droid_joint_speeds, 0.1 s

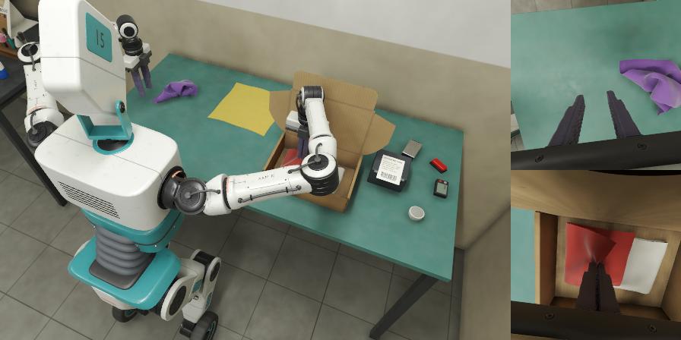R joints 122 63 -121 93 -76 88 -154, 466 -399 88, 0 0 -100, -1 -100 0, 3. L joints 111 47 -100 89 105 -96 -43, 497 266 138, 0 0 -100, 100 7 0, 40. Torso joints 257. Base. Camera -360 -579 1018, 58 25 -77, 40 -91 1

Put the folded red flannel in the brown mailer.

[-0.08, 0.10, -0.03, -0.04, -0.08, -0.06, -0.13, 1.00, 0.00, 0.00, 0.00, 0.00, 0.00, 0.00, -0.01, 0.69, 0.000, 0.000, 0.000, 0.00]
